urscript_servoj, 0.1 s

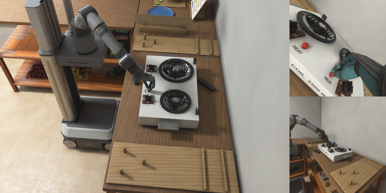R joints 60 42 17 79 27 38 -67, 490 -346 103, 1 -1 -100, 100 0 1, 0, tips 11 37 104, 19 42 105, 4 39 103. Torso joints 551. Base. Camera 562 -1340 1140, -6 67 -74, 100 9 0
servoj([1.0396, 0.7261, 0.2995, 1.3716, 0.4645, 0.6642, -1.1749])
rq_move(255)
set_thumb([0.011, 0.037, 0.104])
set_index([0.019, 0.042, 0.105])
set_middle([0.004, 0.039, 0.103])
set_torso([0.551])
set_base([0.000, 0.000, 0.0000])

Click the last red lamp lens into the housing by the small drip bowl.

servoj([1.0375, 0.7230, 0.3000, 1.3691, 0.4634, 0.6667, -1.1711])
set_thumb([0.015, 0.056, 0.095])
set_index([0.016, 0.027, 0.098])
set_middle([0.004, 0.036, 0.102])
set_torso([0.550])
set_base([0.000, 0.000, -0.0001])
